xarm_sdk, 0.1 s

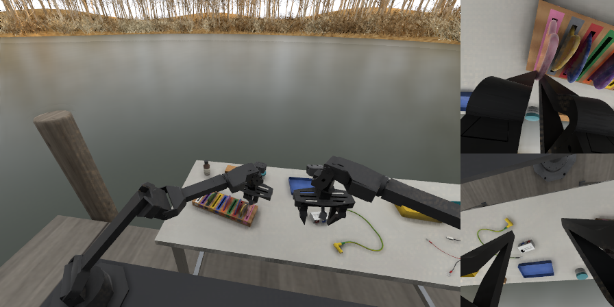R 292 -182 1040, 3 -5 -100, -7 100 -5, 66. L 455 10 919, 25 -6 -96, 27 96 1, 5. Camera -119 14 1526, 83 13 -55, 16 -99 0
right.set_servo_cartesian([292.4, -181.5, 1040.3, -176.9, 1.6, -176.1])
right.set_gripper_position(850)
left.set_servo_cartesian([454.6, 9.7, 918.8, 179.5, 15.2, 163.9])
left.set_gripper_position(62)

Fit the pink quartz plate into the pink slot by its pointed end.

right.set_servo_cartesian([292.4, -181.3, 1040.3, -176.9, 1.6, -176.1])
left.set_servo_cartesian([456.0, 7.4, 910.0, 179.8, 15.7, 163.9])
left.set_gripper_position(9)
